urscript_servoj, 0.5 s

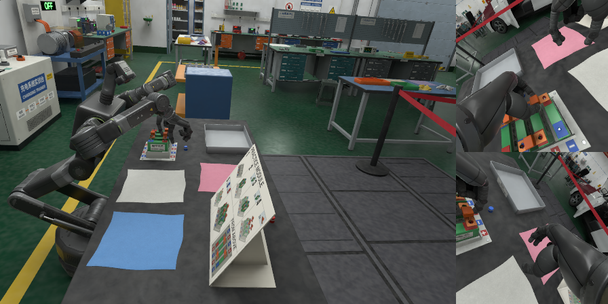R joints 151 67 -104 109 109 -72 9, 500 -261 963, 0 0 -100, 82 57 0, 49, tips 14 15 124, 24 79 125, 6 79 125, -10 40 66, -22 39 60. L joints 136 7 -83 113 81 -91 112, 419 -105 927, 1 -20 -98, -100 -2 -1, 7, tips 16 -31 124, 16 -61 126, 7 -45 62, -10 -43 56, -22 -41 51. Torso joints 101. Base. Camera 606 -1497 1513, 9 90 -44, 100 -6 8
servoj([2.6411, 1.1693, -1.8179, 1.9088, 1.8998, -1.2617, 0.1611]) # right
rq_move(126) # right
set_thumb([0.014, 0.015, 0.124]) # right
set_index([0.024, 0.079, 0.125]) # right
set_middle([0.006, 0.079, 0.125]) # right
set_ring([-0.010, 0.040, 0.066]) # right
set_little([-0.022, 0.039, 0.060]) # right
servoj([2.3803, 0.1204, -1.4488, 1.9679, 1.4205, -1.5821, 1.9596]) # left
rq_move(236) # left
set_thumb([0.016, -0.031, 0.124]) # left
set_index([0.016, -0.061, 0.126]) # left
set_middle([0.007, -0.045, 0.062]) # left
set_ring([-0.010, -0.043, 0.056]) # left
set_little([-0.022, -0.041, 0.051]) # left
set_torso([0.101])
set_base([0.000, 0.000, 0.0000])

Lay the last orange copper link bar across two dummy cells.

rq_move(125) # right
set_thumb([0.015, 0.015, 0.124]) # right
set_middle([0.006, 0.078, 0.125]) # right
set_little([-0.021, 0.039, 0.060]) # right
servoj([2.3735, 0.1213, -1.4622, 1.9895, 1.3983, -1.5796, 1.9735]) # left
rq_move(255) # left
set_thumb([0.016, -0.042, 0.121]) # left
set_index([0.018, -0.050, 0.122]) # left
set_ring([-0.011, -0.043, 0.056]) # left
set_little([-0.021, -0.041, 0.051]) # left
set_base([0.000, 0.000, 0.0002])
